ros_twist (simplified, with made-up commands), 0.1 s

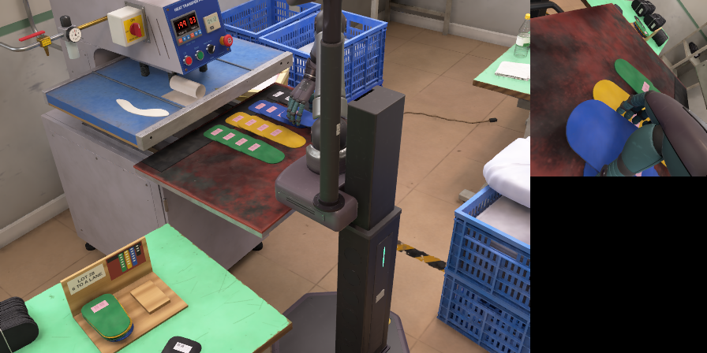R 399 -275 195, 7 3 -100, -14 99 2, 89, tips 15 -10 124, 21 94 125, 4 95 125, -13 93 121, -27 90 109. Base. Camera -865 1188 1296, 58 -57 -58, -72 -69 -5

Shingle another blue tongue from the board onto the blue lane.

twist: {linear: {x: 0.011, y: -0.021, z: -0.079}, angular: {x: 0.00, y: 0.00, z: 0.00}}
gripper: {position: 0.074}
thumb: {thumb_x: 0.000, thumb_y: 0.000, thumb_z: 0.000}
index: {index_x: 0.000, index_y: 0.000, index_z: 0.000}
middle: {middle_x: 0.000, middle_y: 0.000, middle_z: 0.000}
ring: {ring_x: 0.000, ring_y: 0.000, ring_z: 0.000}
little: {little_x: 0.000, little_y: 0.000, little_z: 0.000}
cmd_vel: {linear: {x: 0.000, y: 0.000}, angular: {z: 0.00}}
